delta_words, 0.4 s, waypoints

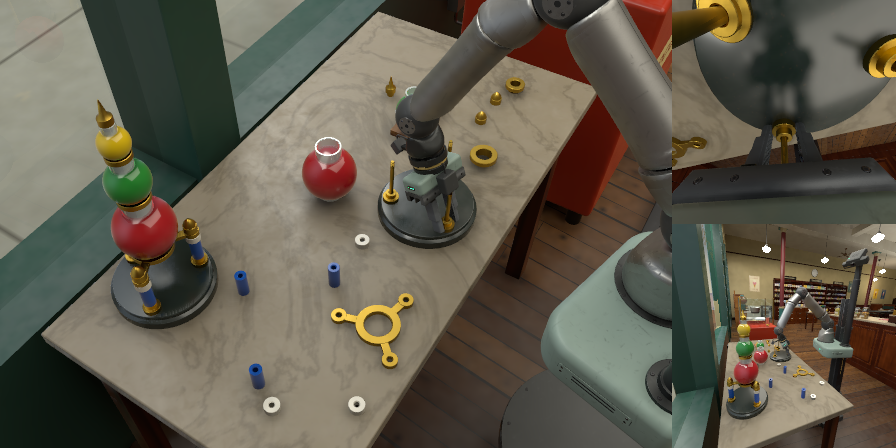R 179 1041 868, 27 91 -30, 74 0 67, 31. Base. Camera 1085, -2 77 64, 100 3 0

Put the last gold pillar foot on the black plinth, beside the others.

R tipaway 0 open 13 B500499500
